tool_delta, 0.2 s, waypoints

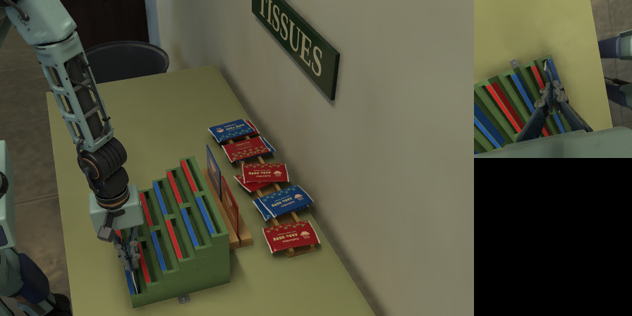R -232 897 808, 6 100 3, -97 6 -23, 3. Base. Camera 971, 0 61 79, 100 1 0

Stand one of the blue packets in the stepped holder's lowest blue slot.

R500500500500500500508 B500500500
